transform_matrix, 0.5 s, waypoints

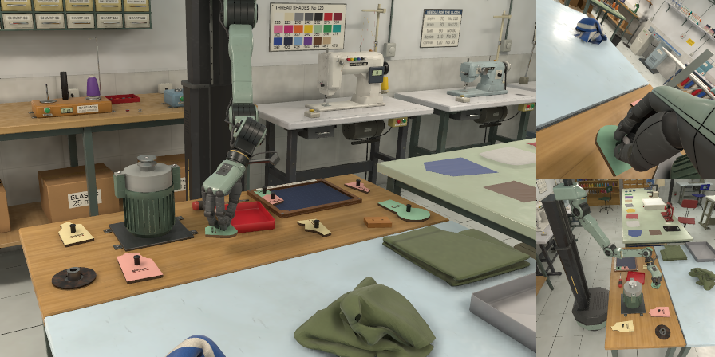R 663 -370 88, 3 -7 -100, 36 -93 7, 5, tips 19 43 148, 31 65 150, 9 68 150, -13 50 72. Base. Camera 1879 -995 679, -80 50 -32, 53 85 2
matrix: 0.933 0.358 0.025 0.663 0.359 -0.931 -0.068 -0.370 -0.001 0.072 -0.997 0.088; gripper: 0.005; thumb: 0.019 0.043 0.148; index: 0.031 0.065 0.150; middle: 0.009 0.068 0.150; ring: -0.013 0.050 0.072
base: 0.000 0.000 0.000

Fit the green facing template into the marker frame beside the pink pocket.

matrix: 0.619 0.784 0.057 0.613 0.786 -0.617 -0.043 -0.278 0.002 0.071 -0.997 0.090; gripper: 0.000; thumb: 0.020 0.049 0.148; index: 0.030 0.062 0.149; middle: 0.008 0.066 0.149
